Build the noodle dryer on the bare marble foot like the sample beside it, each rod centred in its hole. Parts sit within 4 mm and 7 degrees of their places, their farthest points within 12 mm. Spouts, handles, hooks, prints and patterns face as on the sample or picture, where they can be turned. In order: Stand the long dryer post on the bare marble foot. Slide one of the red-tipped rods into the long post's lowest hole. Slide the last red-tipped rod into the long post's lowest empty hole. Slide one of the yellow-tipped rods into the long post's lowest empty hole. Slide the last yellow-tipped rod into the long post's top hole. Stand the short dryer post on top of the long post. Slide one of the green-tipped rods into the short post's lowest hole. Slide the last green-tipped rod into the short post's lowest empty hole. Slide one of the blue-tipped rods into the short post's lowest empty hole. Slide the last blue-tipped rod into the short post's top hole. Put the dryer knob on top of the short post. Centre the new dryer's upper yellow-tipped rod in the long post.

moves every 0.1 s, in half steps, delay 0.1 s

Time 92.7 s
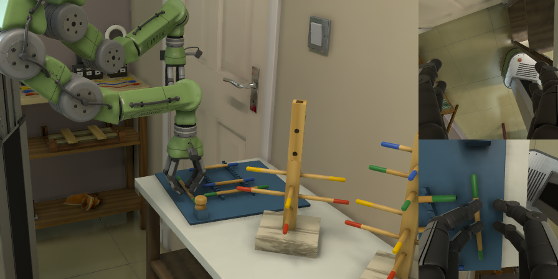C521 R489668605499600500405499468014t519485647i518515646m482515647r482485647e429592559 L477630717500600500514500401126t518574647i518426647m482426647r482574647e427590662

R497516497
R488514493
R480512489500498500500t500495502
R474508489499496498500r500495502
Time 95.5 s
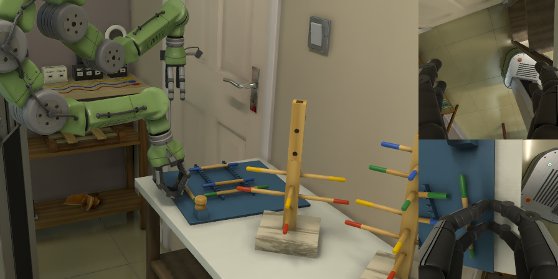C521 R483665602523597509409524467000t519496646i518507646m482507646r482495645e411593545 L477630717500600500514500401126t518574647i518426647m482426647r482574647e427590662

R498484499i500485494m500486494r500512495
R499494498t500510495i500484493m500485493r500513494
Rt500505498i500492497m500493497r500505498
Rt500502499i500496498m500496498r500502499
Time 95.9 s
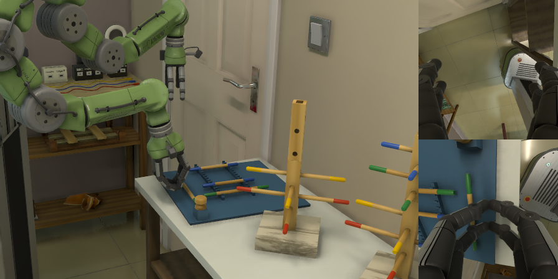C521 R483662602523597508409524467000t519496646i518507647m482506646r482495645e411593545 L477630717500600500514500401126t518574647i518426647m482426647r482574647e427590662

Rm500497498r500501499
Rt500499499i500499499m500499499r500499500
Rt500494500i500504500m500505500r500495501
Rt500490500i500508500m500509500r500491501
Rt500491500i500508500
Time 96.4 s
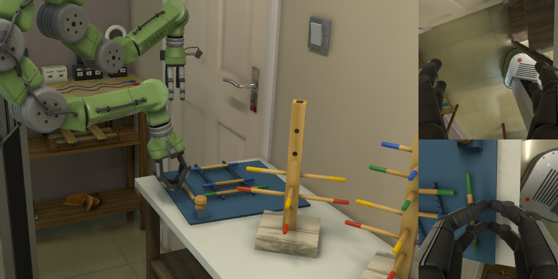C521 R483662602523597508409524467002t519491646i518509646m482509646r482491646e412593545 L477630717500600500514500401126t518574647i518426647m482426647r482574647e427590662

hold
Ri500502500
hold
Rt500501500i500499500r500501500
Rr500501500
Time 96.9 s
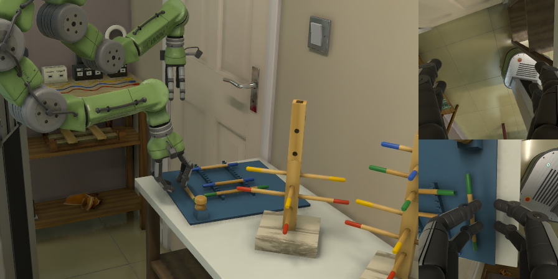C521 R483662602523597508409524467014t519485646i518515646m482516646r482485646e412593545 L477630717500600500514500401126t518574647i518426647m482426647r482574647e427590662

Rm500499500
hold
R504498499499500502500
R512498499498500507500
R529496498496500514500
R541496497493500519500
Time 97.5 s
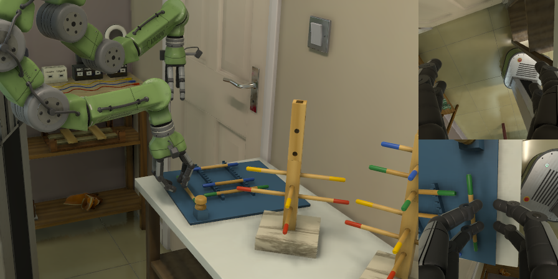C521 R485662602519598507408521467014t519485646i518515646m482515646r482485646e415593549 L477630717500600500514500401126t518574647i518426647m482426647r482574647e427590662

R549494497491502521500
R546494495492502523500
R536494496493502519500
R522496496495500512500
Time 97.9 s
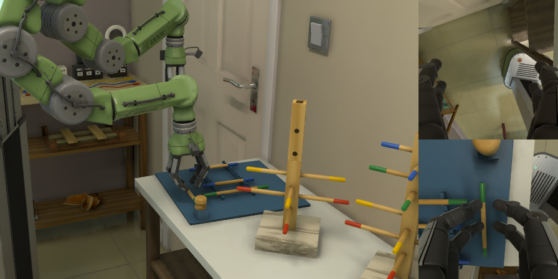C521 R494661602504600502406504467014t519485646i518515646m482515646r482485646e429590558 L477630717500600500514500401126t518574647i518426647m482426647r482574647e427590662

R508496498
hold
hold
hold
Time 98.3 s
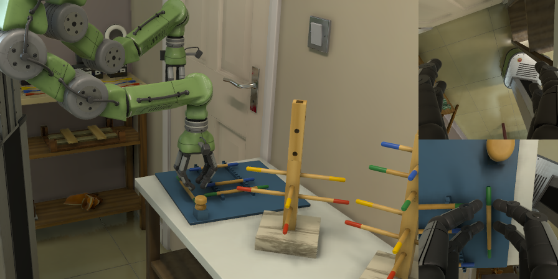C521 R496661601500600500406500466014t519485646i518515646m482515646r482485646e432590559 L477630717500600500514500401126t518574647i518426647m482426647r482574647e427590661

hold
hold
R499500498
R498502499
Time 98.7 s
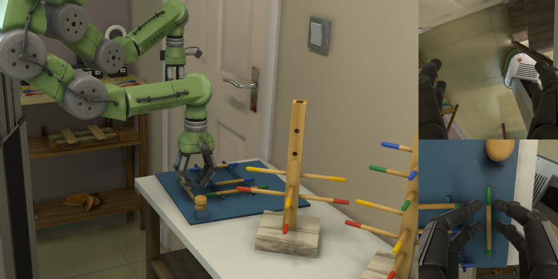C521 R496661601500600500406500466014t519485646i518515646m482515646r482485646e432590559 L477630717500600500514500401126t518574647i518426647m482426647r482574647e427590662

hold
hold
hold
R499506498
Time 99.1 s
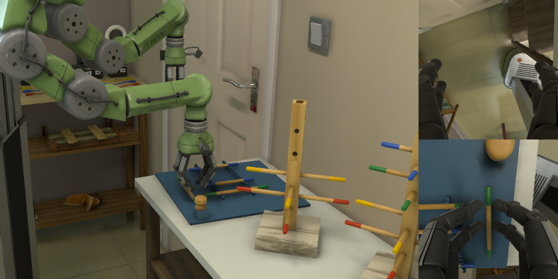C521 R496661601500600500406500466014t519485646i518515646m482515646r482485646e431590559 L477630717500600500514500401126t518574647i518426647m482426647r482574647e427590662

R498516499500502500500
R495530497
R495538497
R497536497
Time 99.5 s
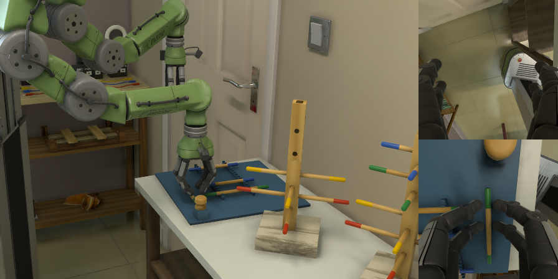C521 R496667601500600500405500467014t519485646i518515646m482515646r482485646e432591560 L477630717500600500514500401126t518574647i518426647m482426647r482574647e427590662

R497528497502500501500
R495516495
R488506495
R481502491
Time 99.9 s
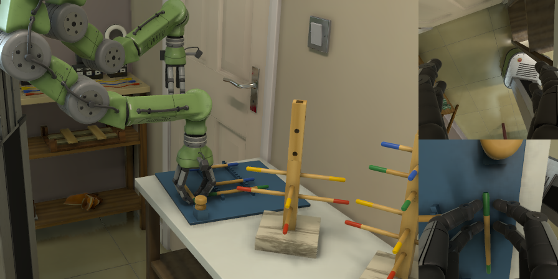C521 R495671601499600501405500467014t519485646i518515646m482515646r482485646e432592560 L477630717500600500514500401126t518574647i518426647m482426647r482574647e427590662

R472500489
R468498488
R467498486499498498500
R470500488501498496500
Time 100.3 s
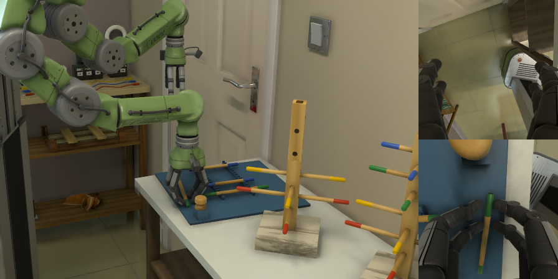C521 R489671599500600500406500467014t519485646i518515646m482515646r482485646e426593556 L477630717500600500514500401126t518574647i518426647m482426647r482574647e427590662

R472502489504498491500
R479504491507500481500
R486506494509500473500
R490504494509500474500
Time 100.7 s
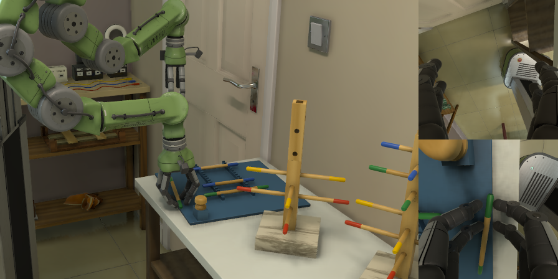C521 R485671597510599504406511467014t519485646i518515646m482515646r482485646e419594551 L477630717500600500514500401126t518574647i518426647m482426647r482574647e427590662

R493504496509500479500
R495504497
R498502499503498495500
hold
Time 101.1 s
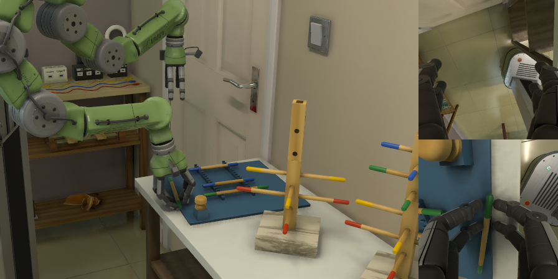C521 R485672597522597509409524467014t519485646i518515646m482515646r482485647e411595545 L477630716500600500514500401126t518574647i518426647m482426647r482574647e427590662

hold
hold
Rt500504500i500495500m500496500
hold
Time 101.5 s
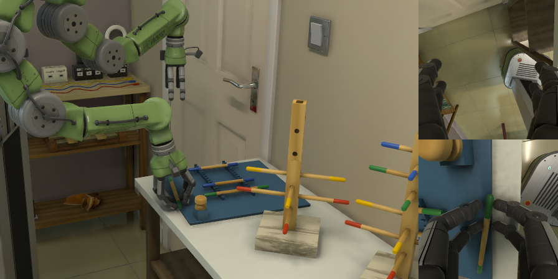C521 R485672597522597509409524467012t519486646i518514647m482514646r482485647e411595545 L477630717500600500514500401126t518574647i518426647m482426647r482574647e427590662

Rt500504500i500501500m500496500
R498500499t500504500i500501500m500496500r500501500
Rt500505500m500496500
Rt500499500m500496500
